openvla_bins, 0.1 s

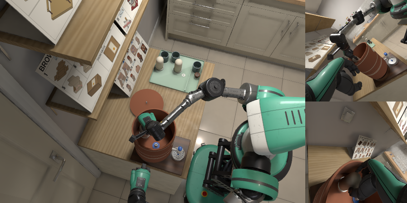R -42 127 1313, 0 43 90, -41 -82 39, 31, tips 15 15 124, 15 77 126, 6 45 62, -10 42 56, -22 42 51. L -42 321 1143, -11 15 98, -24 95 -17, 24, tips 15 -27 124, 23 -67 125, 6 -66 125, -10 -40 66, -22 -40 59. Base. Camera 1556, 0 -43 -90

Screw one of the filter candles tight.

128 128 128 128 113 97 88 128 126 128 128 130 128 128 128 128 128 128 128 128 128 128 128 128 128 128 128 128 63 128 128 128 128 128 128 128 128 128 128 128 128 128 128 128 128 128 128
